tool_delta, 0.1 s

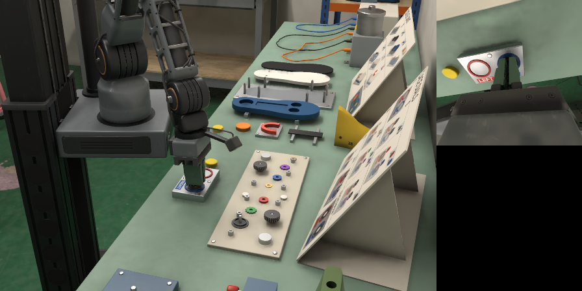R -54 577 957, 6 99 -9, -29 -7 -96, 5. Base. Camera 1469, 0 46 89, 100 1 0

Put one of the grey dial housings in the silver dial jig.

R500500501506493500496 B500500500
